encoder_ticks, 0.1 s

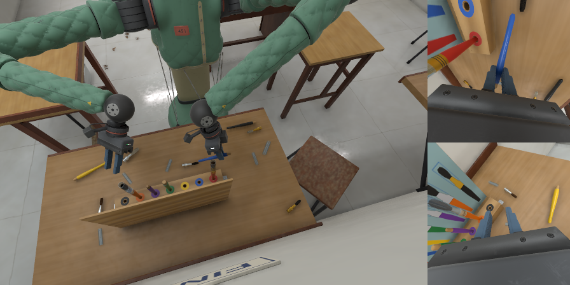R joints 115 66 -117 130 47 -88 -69, 714 -401 152, 62 -42 -67, -66 -74 -14, 31. L joints 122 15 -126 109 92 -67 -18, 739 -21 95, 32 20 -93, -92 30 -26, 14. Torso joints 534. Base. Camera 1032 -122 807, -44 11 -89, 25 97 0
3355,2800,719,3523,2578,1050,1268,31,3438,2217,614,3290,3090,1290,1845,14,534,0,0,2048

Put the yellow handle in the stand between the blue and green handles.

3354,2846,735,3501,2676,1072,1247,31,3466,2164,600,3287,3052,1258,1837,0,535,0,0,2048
